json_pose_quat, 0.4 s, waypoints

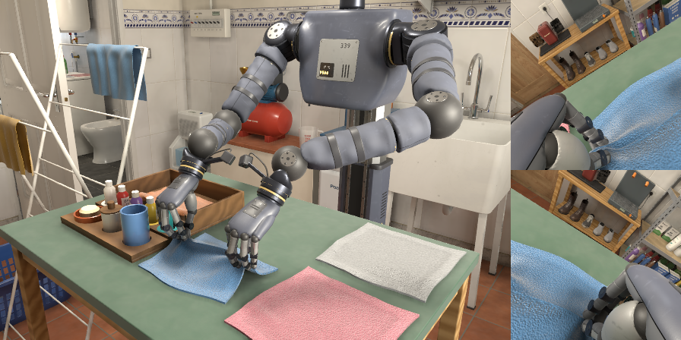R 661 -68 55, 4 14 -99, 100 -1 4, 0, tips 16 34 123, 21 47 125, 4 50 123, -12 47 121, -28 49 109. L 660 103 55, 4 -14 -99, -100 2 -4, 3, tips 16 -33 124, 21 -50 126, 9 -52 126, -13 -47 122, -28 -49 110. Base. Camera 1237 634 507, -73 -61 -32, -64 77 -1
{"right": {"position": [0.661, -0.068, 0.055], "rotation": [0.033, -0.709, -0.701, -0.064], "gripper": 0.000, "thumb": [0.016, 0.034, 0.123], "index": [0.021, 0.047, 0.125], "middle": [0.004, 0.050, 0.123], "ring": [-0.012, 0.047, 0.121], "little": [-0.028, 0.049, 0.109]}, "left": {"position": [0.660, 0.103, 0.055], "rotation": [0.037, 0.699, -0.712, 0.063], "gripper": 0.003, "thumb": [0.016, -0.033, 0.124], "index": [0.021, -0.050, 0.126], "middle": [0.009, -0.052, 0.126], "ring": [-0.013, -0.047, 0.122], "little": [-0.028, -0.049, 0.110]}, "base": [0.000, 0.000, 0.000]}

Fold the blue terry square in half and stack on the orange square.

{"right": {"position": [0.660, -0.068, 0.057], "rotation": [0.039, -0.710, -0.701, -0.061], "thumb": [0.019, 0.067, 0.107], "index": [0.019, 0.028, 0.115], "middle": [0.004, 0.044, 0.120], "little": [-0.027, 0.048, 0.109]}, "left": {"position": [0.660, 0.104, 0.057], "gripper": 0.000, "thumb": [0.020, -0.071, 0.105], "index": [0.019, -0.026, 0.114], "middle": [0.005, -0.038, 0.119], "ring": [-0.013, -0.048, 0.122]}}
